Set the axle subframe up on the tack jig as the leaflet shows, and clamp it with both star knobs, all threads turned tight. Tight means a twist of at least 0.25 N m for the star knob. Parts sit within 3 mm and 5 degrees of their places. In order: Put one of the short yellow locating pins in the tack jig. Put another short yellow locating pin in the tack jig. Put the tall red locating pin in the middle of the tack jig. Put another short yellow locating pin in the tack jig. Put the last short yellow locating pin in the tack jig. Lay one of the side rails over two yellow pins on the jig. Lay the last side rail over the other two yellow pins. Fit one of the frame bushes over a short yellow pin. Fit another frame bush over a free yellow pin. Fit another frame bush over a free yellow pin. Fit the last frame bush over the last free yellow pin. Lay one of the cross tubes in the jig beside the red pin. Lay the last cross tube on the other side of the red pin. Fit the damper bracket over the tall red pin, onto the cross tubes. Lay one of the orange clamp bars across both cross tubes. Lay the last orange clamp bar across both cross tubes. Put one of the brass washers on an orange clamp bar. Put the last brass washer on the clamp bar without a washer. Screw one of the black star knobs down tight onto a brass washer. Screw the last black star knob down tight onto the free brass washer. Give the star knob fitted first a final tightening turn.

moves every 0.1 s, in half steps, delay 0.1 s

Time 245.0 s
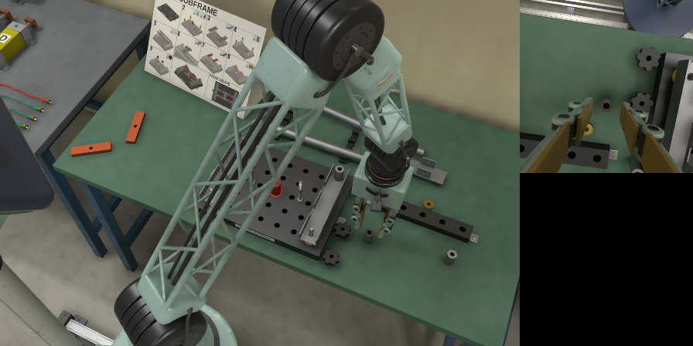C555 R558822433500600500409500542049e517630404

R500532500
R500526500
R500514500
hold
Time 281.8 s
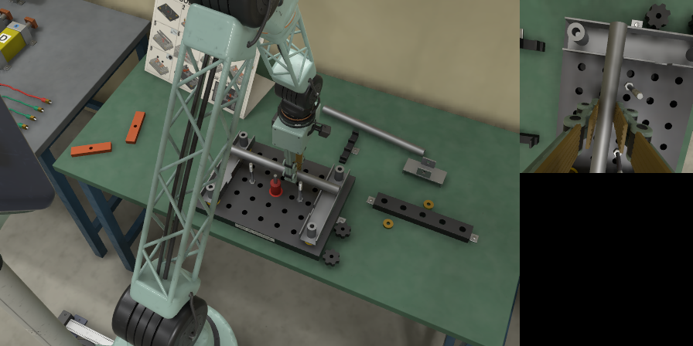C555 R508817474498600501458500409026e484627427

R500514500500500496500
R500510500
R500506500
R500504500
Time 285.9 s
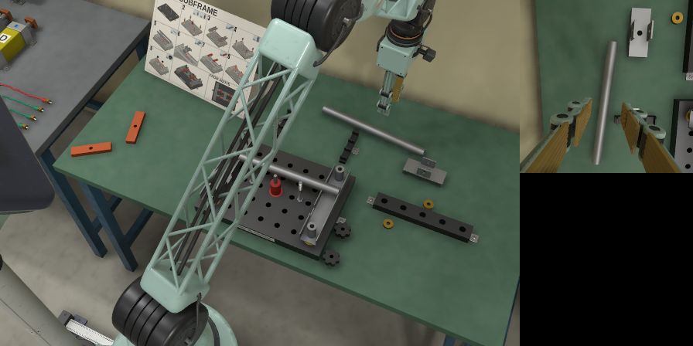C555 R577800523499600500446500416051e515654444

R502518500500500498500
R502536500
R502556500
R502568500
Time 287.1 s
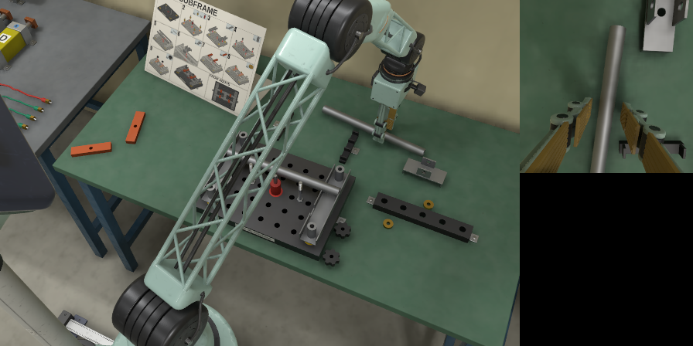C555 R578833523500600500446500416051e523670453

R500514500
R500504500
hold
R500500500500500500464
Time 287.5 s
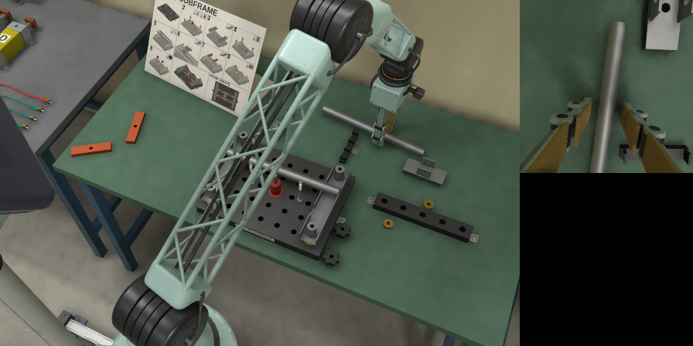C555 R578836523500600500446500416051e523671454

hold
hold
hold
hold
hold
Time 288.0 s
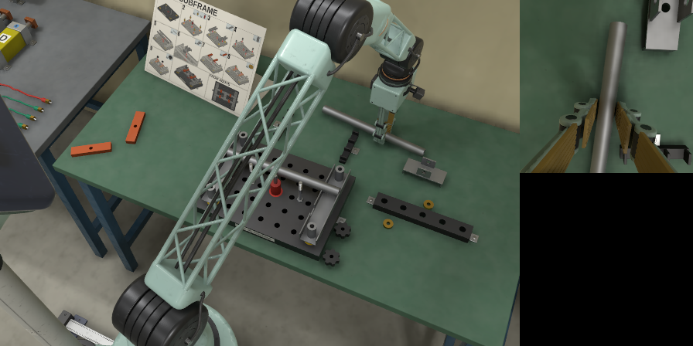C555 R578836523500600500446500416027e523671454

hold
hold
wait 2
R500478500
R498454498
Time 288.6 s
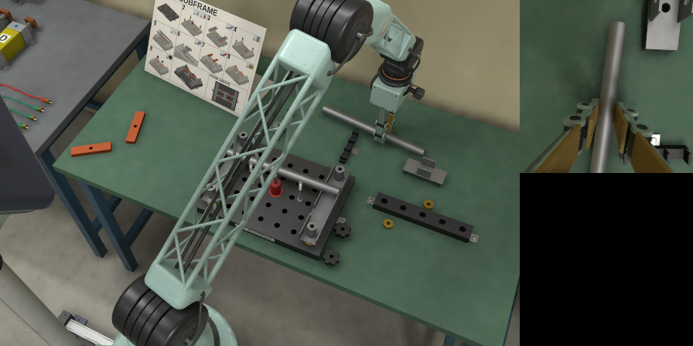C555 R578835523500600500446500416026e523672454

R489424493
R481408485
R468400474500498502500
R457404463
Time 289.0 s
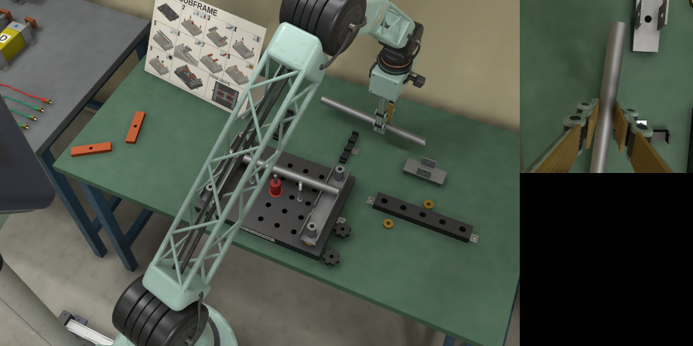C555 R574817520501600501447501415026e516658447

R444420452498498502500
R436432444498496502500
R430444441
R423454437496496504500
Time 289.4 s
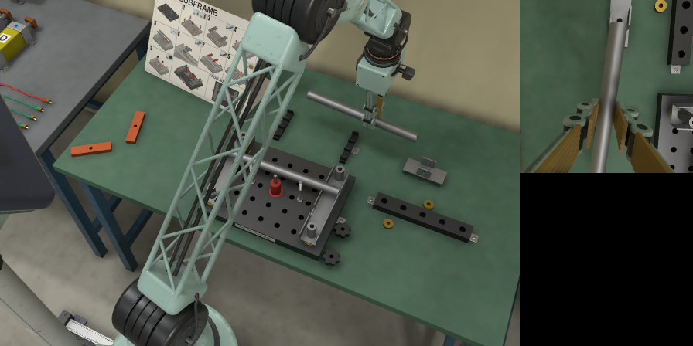C555 R563804510503600502448503414026e508645438

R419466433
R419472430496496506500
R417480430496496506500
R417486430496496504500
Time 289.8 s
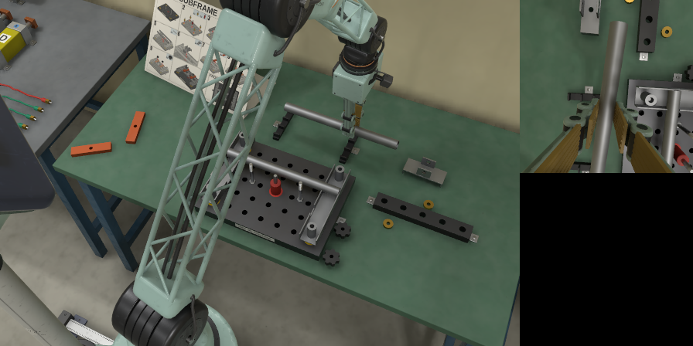C555 R546797496502600502451502413026e496632427

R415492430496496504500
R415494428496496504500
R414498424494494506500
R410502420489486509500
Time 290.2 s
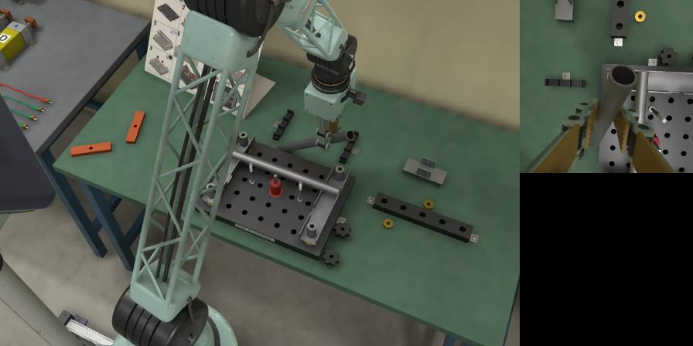C555 R529795482504600506449507414030e485621416

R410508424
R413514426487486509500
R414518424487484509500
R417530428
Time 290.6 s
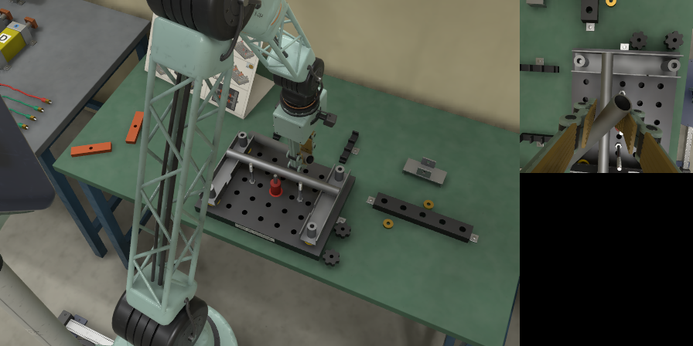C555 R511797467505600506450508414037e475614407

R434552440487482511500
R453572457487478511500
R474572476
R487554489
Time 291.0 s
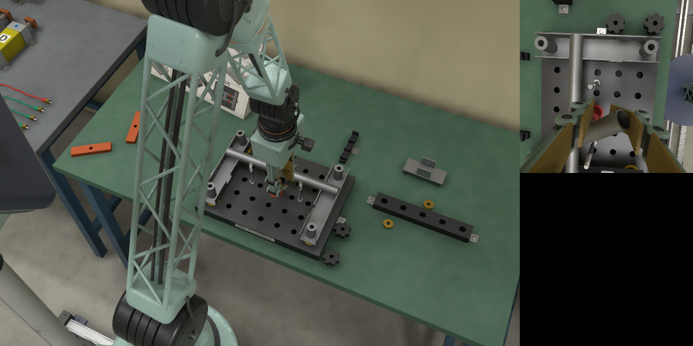C555 R500808457504600504451506413040e472615409

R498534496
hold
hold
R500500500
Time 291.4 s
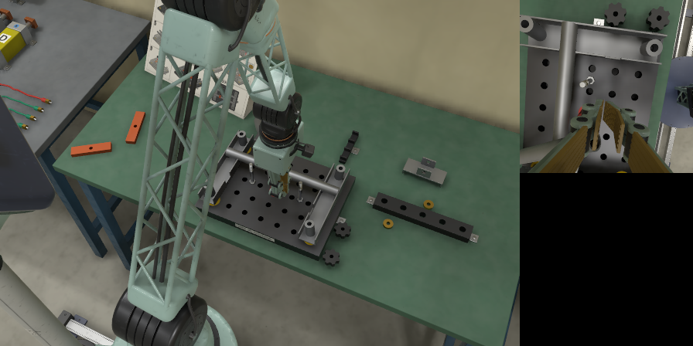C555 R499813456501600501457501410013e477619417

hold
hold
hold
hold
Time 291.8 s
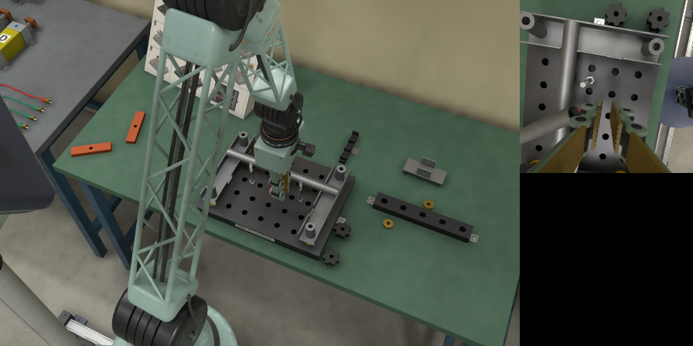C555 R499813456500600500458500409015e477619417

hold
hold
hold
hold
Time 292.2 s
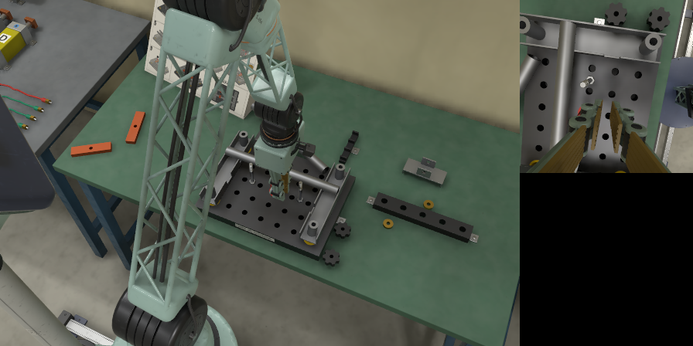C555 R499813456500600500458500409015e477619417

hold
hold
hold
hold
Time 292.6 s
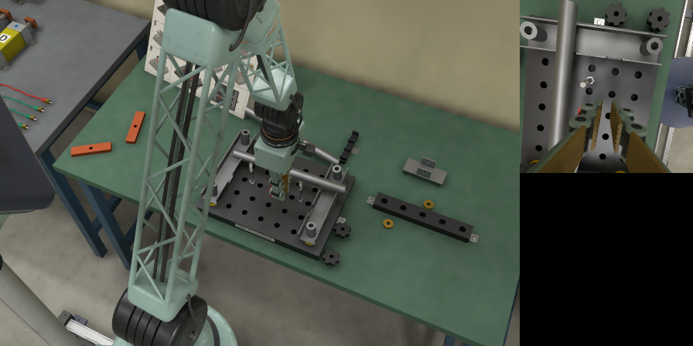C555 R499813456500600500458500409015e477619417

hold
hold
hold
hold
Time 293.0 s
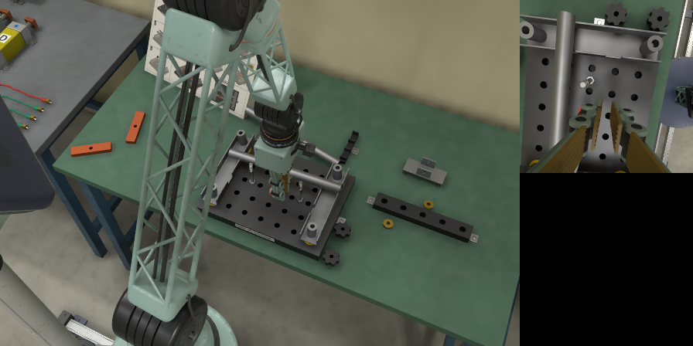C555 R499813456500600500458500409015e477619417

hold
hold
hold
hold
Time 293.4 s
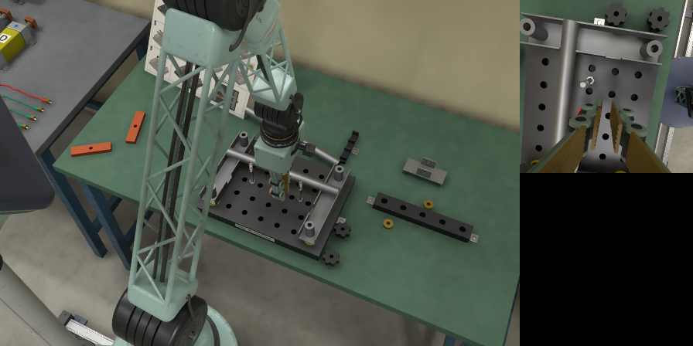C555 R499813456500600500458500409015e477619417

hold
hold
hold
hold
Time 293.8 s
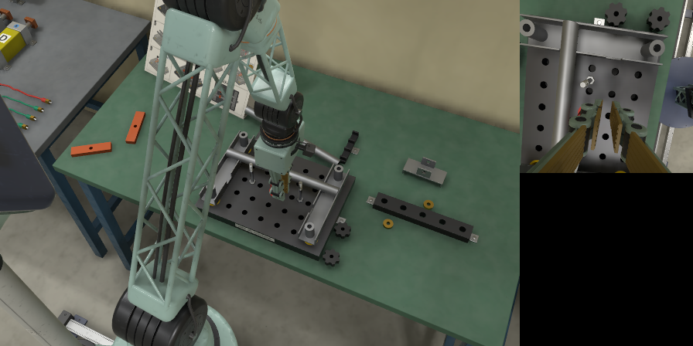C555 R499813456500600500458500409015e477619417

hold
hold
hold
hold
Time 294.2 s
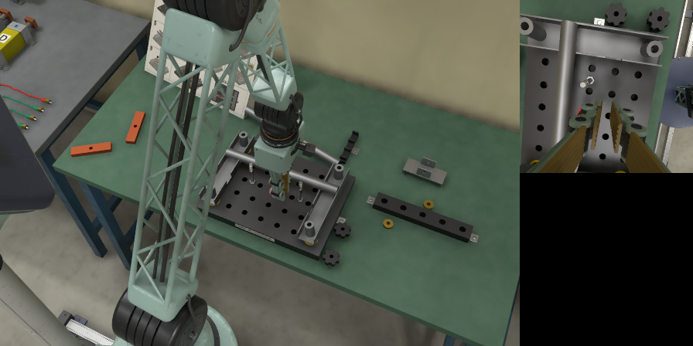C555 R499813456500600500458500409015e477619417

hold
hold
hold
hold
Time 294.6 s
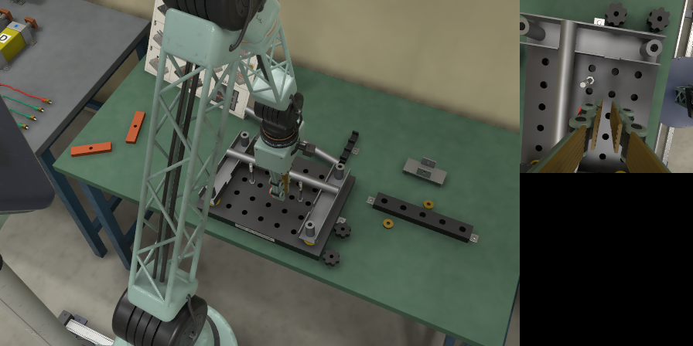C555 R499813456500600500458500409015e477619417

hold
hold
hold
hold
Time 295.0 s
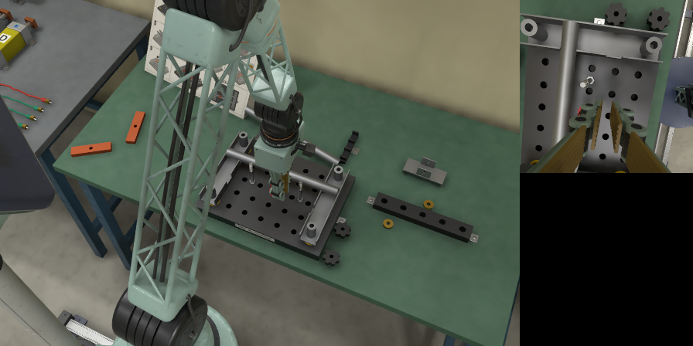C555 R499813456500600500458500409015e477619417

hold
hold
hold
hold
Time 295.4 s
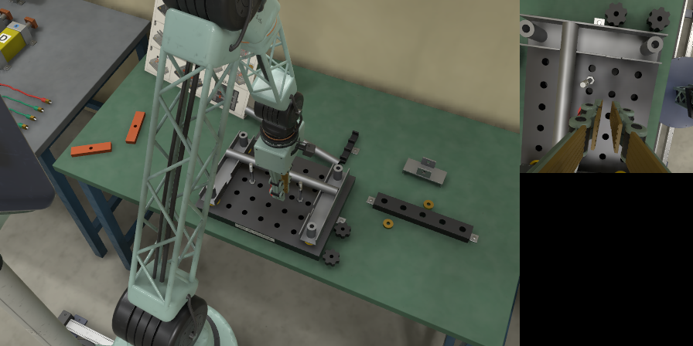C555 R499813456500600500458500409015e477619417

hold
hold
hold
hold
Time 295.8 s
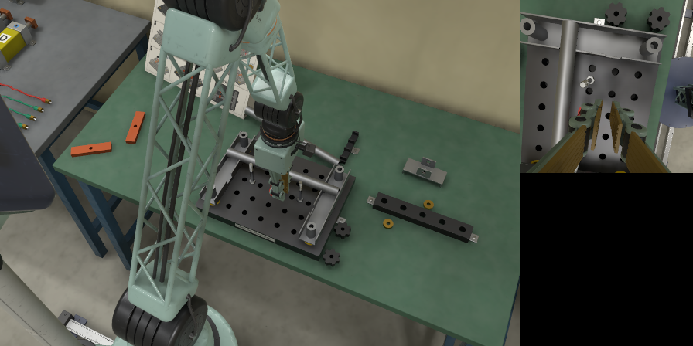C555 R499813456500600500458500409015e477619417

R500480500
R500460504500502500536
R505438518
R511434539500502500500
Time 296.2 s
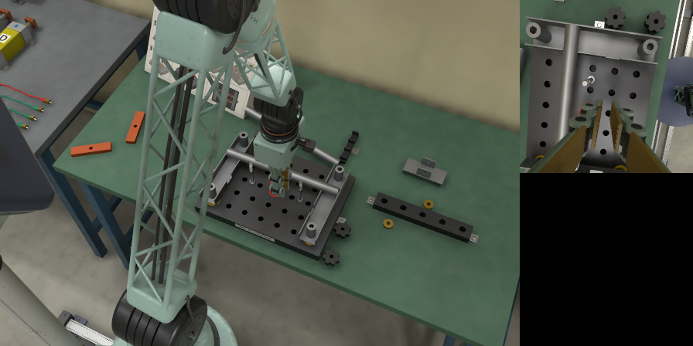C555 R499808457500600501457501410018e475617413

R516444563498506500500
R522462585498508500500
R527482598498508502500
R527490598500508502500
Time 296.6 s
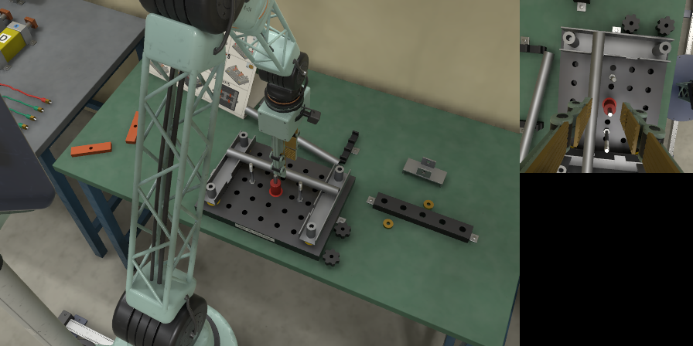C555 R503797471500600499453500412051e471615410

R527496600502508500500
R525498602504508500500
R525498600504508500500
R527500598504508498500
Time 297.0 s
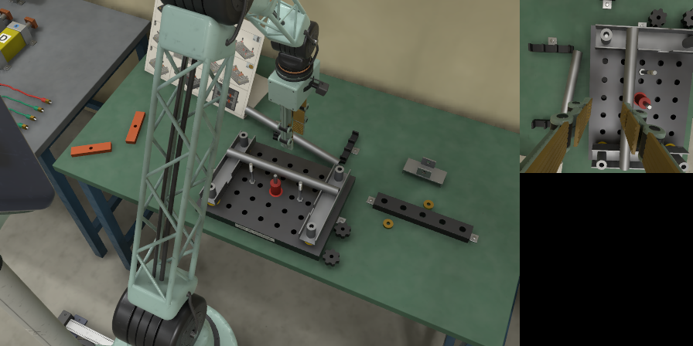C555 R508795492499600498448498415051e475621422

R525502595504508498500
R522506587504508500500
R519508567504506500500
R513508545
